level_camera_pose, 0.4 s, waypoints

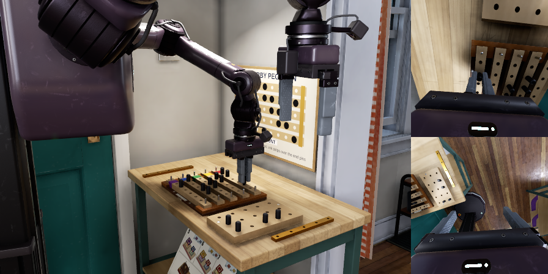R 161 121 607, 0 100 0, 29 0 -96, 110. L 112 385 1057, 0 100 -1, -86 0 -52, 12. Base. Camera 1252, 0 24 97, 100 1 0
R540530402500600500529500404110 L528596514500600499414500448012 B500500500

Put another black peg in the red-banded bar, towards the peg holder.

L528598514500600499414500448023
